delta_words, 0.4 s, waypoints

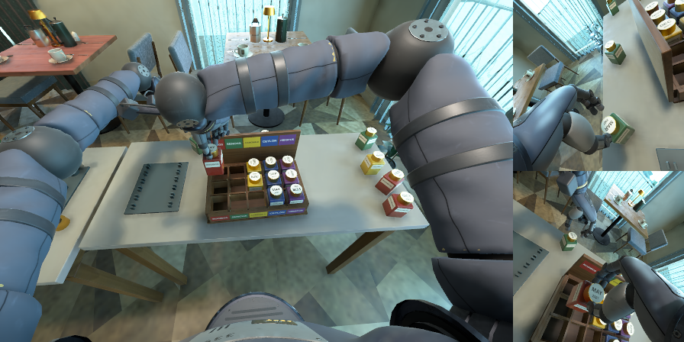R -118 344 356, 1 100 0, 1 0 100, 29, tips 15 24 124, 24 68 125, 6 68 125, -10 42 56, -22 42 51. L -229 442 567, 0 100 -1, -90 0 -45, 42, tips 15 -18 124, 24 -75 125, 6 -75 125, -10 -40 66, -22 -39 59. Base. Head -5 51. Camera 559, 0 77 63, 100 0 0

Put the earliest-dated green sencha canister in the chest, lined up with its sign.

R left 2 down 67 near 9 ccw 1 close 15t501512497i499494498m500494498r499500501l500500500 L right 1 away 1 tipaway 0 close 1t500500500i500500500m500500500r500500500l501500500 E501499
